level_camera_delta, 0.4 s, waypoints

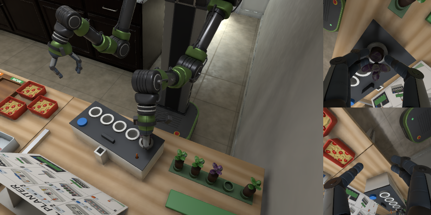R -382 638 749, 8 99 -12, 83 0 56, 60, tips 0 -39 145, 12 38 146, -12 38 146. L -20 667 424, -1 100 2, 4 2 -100, 32, tips 0 24 144, 12 -24 146, -12 -24 146. Base. Camera 788, 4 75 66, 100 -6 0

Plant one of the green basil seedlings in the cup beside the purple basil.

R501499500501500500501t500500500i500500500m500501500 L524438491501499499543t500522501i500479500m500479500
